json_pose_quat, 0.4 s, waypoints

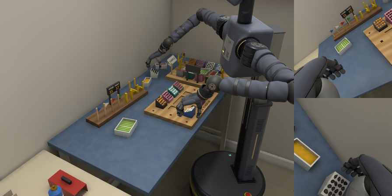R 490 -487 79, 0 0 -100, 97 -23 0, 68, tips 15 5 125, 21 88 126, 4 88 125, -13 88 122, -28 91 109. L 380 330 214, 0 0 -100, -87 50 0, 62, tips 15 -9 124, 21 -85 125, 5 -85 125, -12 -85 122, -28 -88 109. Base. Camera 622 1395 976, -3 -85 -53, -100 6 -3
{"right": {"position": [0.490, -0.487, 0.079], "rotation": [0.000, -0.783, -0.621, 0.003], "gripper": 0.068, "thumb": [0.015, 0.005, 0.125], "index": [0.021, 0.088, 0.126], "middle": [0.004, 0.088, 0.125], "ring": [-0.013, 0.088, 0.122], "little": [-0.028, 0.091, 0.109]}, "left": {"position": [0.380, 0.330, 0.214], "rotation": [0.001, -0.500, 0.866, -0.002], "gripper": 0.062, "thumb": [0.015, -0.009, 0.124], "index": [0.021, -0.085, 0.125], "middle": [0.005, -0.085, 0.125], "ring": [-0.012, -0.085, 0.122], "little": [-0.028, -0.088, 0.109]}, "base": [0.000, 0.000, 0.000]}

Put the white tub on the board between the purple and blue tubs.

{"right": {"position": [0.489, -0.487, 0.036], "rotation": [0.000, -0.783, -0.623, 0.003], "gripper": 0.064, "thumb": [0.015, 0.009, 0.125], "index": [0.021, 0.086, 0.126], "middle": [0.004, 0.084, 0.125], "ring": [-0.013, 0.085, 0.122], "little": [-0.028, 0.086, 0.110]}, "left": {"position": [0.381, 0.330, 0.214], "little": [-0.027, -0.087, 0.109]}}
